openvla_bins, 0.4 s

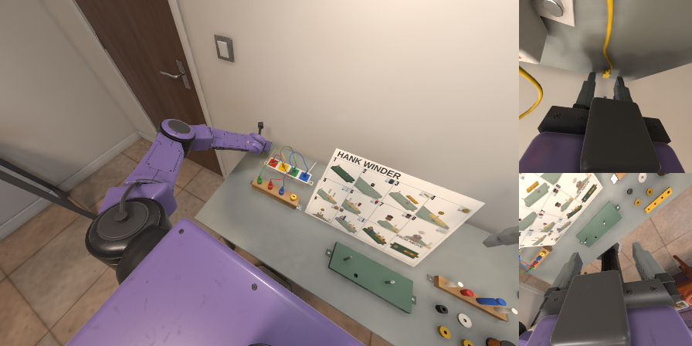R 455 160 289, 0 57 82, 48 72 -50, 94. L 32 -155 944, 25 -14 96, -93 -30 20, 36. Base. Camera 712, 0 -57 -82

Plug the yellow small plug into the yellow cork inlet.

128 128 128 128 128 128 255 128 129 130 128 128 128 0 128 128 128
